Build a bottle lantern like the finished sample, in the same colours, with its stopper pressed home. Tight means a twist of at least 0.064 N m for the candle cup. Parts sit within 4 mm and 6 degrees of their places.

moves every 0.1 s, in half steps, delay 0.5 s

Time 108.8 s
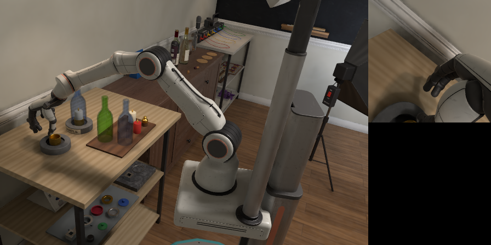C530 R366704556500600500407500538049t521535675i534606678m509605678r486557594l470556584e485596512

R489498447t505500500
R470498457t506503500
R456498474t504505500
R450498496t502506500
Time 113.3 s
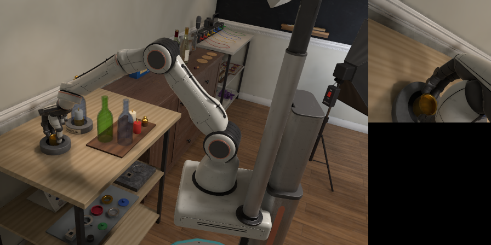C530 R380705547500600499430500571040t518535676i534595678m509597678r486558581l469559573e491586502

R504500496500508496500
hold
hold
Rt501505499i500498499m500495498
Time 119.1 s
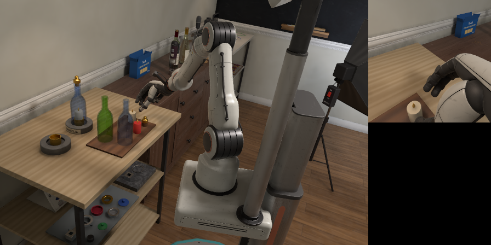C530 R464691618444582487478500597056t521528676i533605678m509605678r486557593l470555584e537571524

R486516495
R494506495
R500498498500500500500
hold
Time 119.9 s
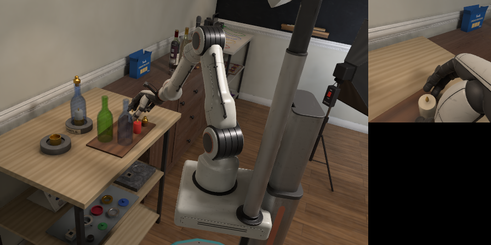C530 R455704617444582487478500597056t521528676i533605678m509605678r486557593l470555584e530577531

R500498496
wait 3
Rt500504500i500495500m500495500
hold
Rt500504500i500495500m500495500
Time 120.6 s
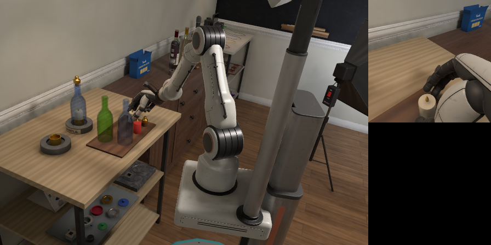C530 R455704617444582487478500597056t521528676i533605678m509605678r486557593l470555584e530577531

Rt500504500i500495500m500495500
Ri500495500m500495500
Rt500504500i500495500m500495500
Rt500504500i500495500m500495500
Rt500504500i500495500m500495500
Rt499504500i500495500m500495500
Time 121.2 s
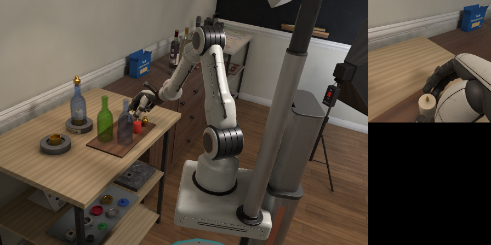C530 R455704617444582487478500597047t522532676i533600678m509601678r486557593l470555584e530577531

Rt499499500i500495500m500501500
Rt500501500i500499500m500499500
Rt500505499i500499499m500498499r500500499
Rt501510498i500498499m500495499r500500496l501501496
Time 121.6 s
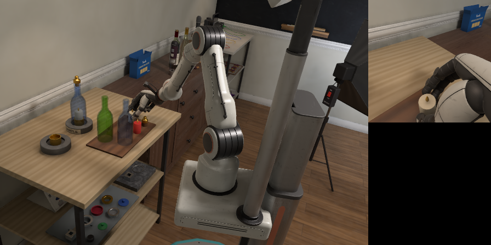C530 R455704617444582487478500597037t522536677i533594678m509595678r486557593l470555584e530577531

Rt501508499m500497499
R500492498i499497499m500496498r500500496
R500478498r500500496l500501497
R500464498t500507498r500500496l500501497
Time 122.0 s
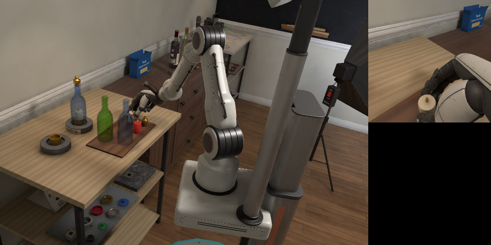C530 R455704617444582487478500597035t521536677i534590678m509593678r486557593l470555584e530577531

R500454498m500497499r500501496l500501497
R500452498r500501496l500501497
R500458498t500508498i500497499m500496499r500501496l500501497
R500472498t501509498i500496499m500495499r499501496l500501497
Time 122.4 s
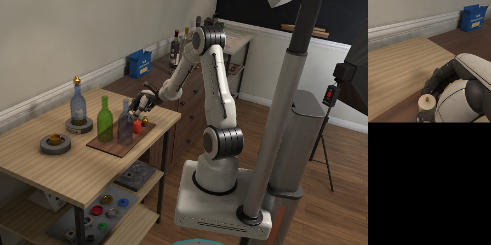C530 R455704617444582487478500597032t522538677i534590678m509592678r486557590l470556581e530577531

Rt500508499m500496499l500501497
Rt500506499i500497500r499502498
hold
Rr500502499
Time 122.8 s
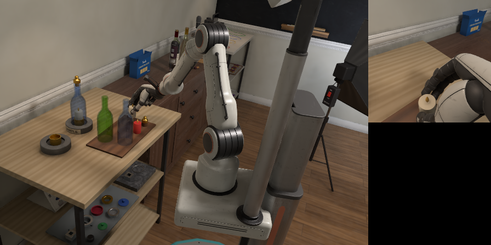C530 R455695617444582487478500598032t522538676i533590678m509592678r486558585l470558577e532573526

R498488498t501507499i499497499
R495472493500502500500
R483454484
R468438473500502500500
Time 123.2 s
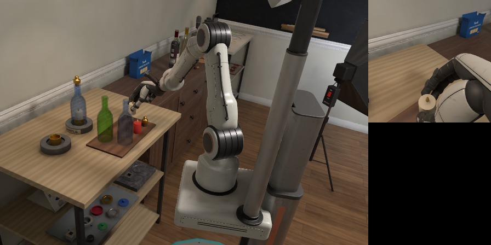C530 R455692617444582487478500597032t522538676i534590678m509592678r486559581l469559573e533572524

R459432468500502498500t501509498i499496499
R455436466500502498500m499495498
R455444466t501510498
R459450466
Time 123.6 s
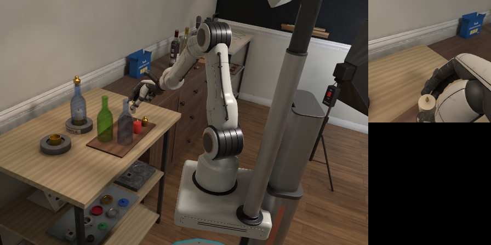C530 R454689616444582487478500598032t522538677i534590678m509592678r486560580l469559573e534571522

R461456468498500500500
R462458471
R462462471
R462462471
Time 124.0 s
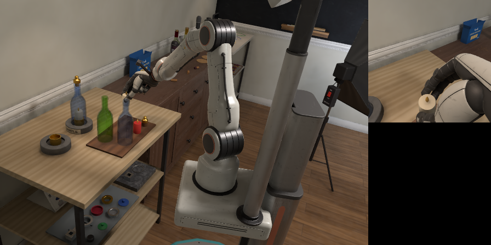C530 R446676610444582488480500598032t522538677i533590678m509592678r486560580l469559573e535567512

R463464469
R463466467498502500500
R461468466
R459468464
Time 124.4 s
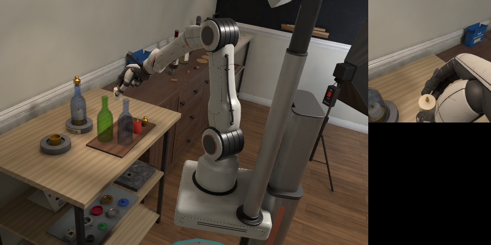C530 R437666603445582488480501598032t522538677i533590678m508592678r486560580l469559573e535565505

R457472462500502500500
R455472460
R452474456498504500500
R450478453498504500500
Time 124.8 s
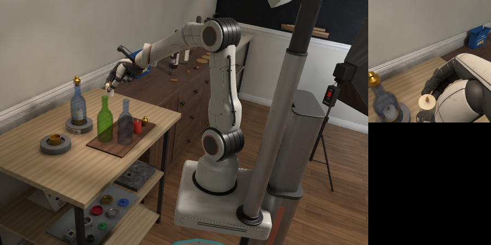C530 R429659596445582488481502598032t522538677i533590678m508592678r486560580l469559573e536564501

R448484449500506500500
R447490447500508500500
R445498443498510500500
R445508443498512500500
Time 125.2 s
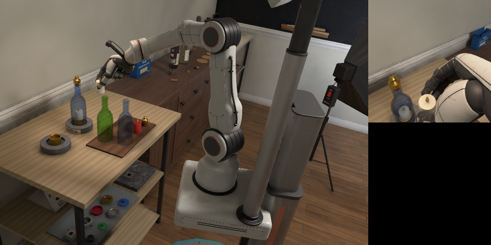C530 R420653588445583489483502598032t522538677i533590678m508592678r486560580l469559573e535563498

R443520441500514500500
R443532439500518502500t500510498r499501499
R443546437500524502500
R443560437502528500500
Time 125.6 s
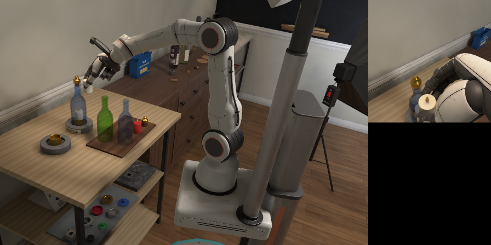C530 R408650578445583491488502599032t522538677i533590678m508592678r486560580l469559573e532563496

R445570441502532500500
R451578445502534500500
R458582452502534500500
R467580463500532500500
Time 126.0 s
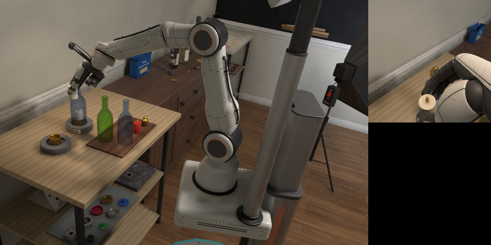C530 R397653567445583496497503600032t522538677i533590678m508592678r486560580l469559573e524565495

R478570476500526500500
R489554487500520500500
R497532494500512500500
R500510498
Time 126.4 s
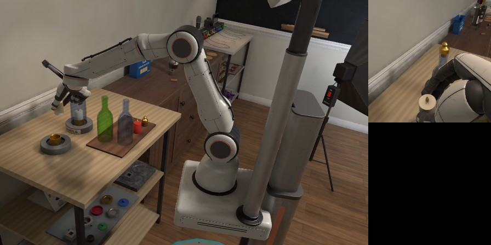C530 R384669553446584512524501597032t522538677i533590678m508592678r485561580l469559573e506573494

R502500500t500508498i500496499m500496499
Rt499506498i500497499
hold
hold
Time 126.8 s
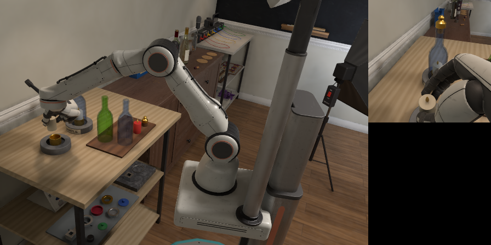C530 R378685547451584524544500590032t522538677i533590678m508592678r485561580l469559573e490584491

Rt501507499m500497499
R504498502
R504498504
hold
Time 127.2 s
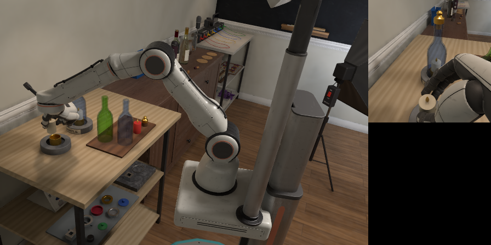C530 R378687547451584525545500589032t521538677i533590678m508592678r485561580l469559573e489586491

hold
hold
R510512499
R516526499
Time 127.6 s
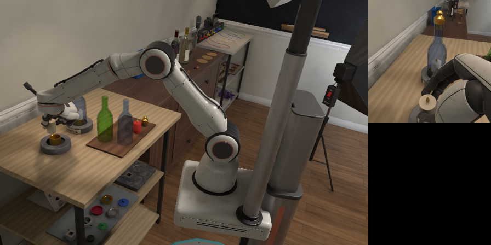C530 R378687547451584525545500589032t521538676i533590678m509592678r485561580l469559573e489585491

R516530499
R510526501
R504520500
R502518500
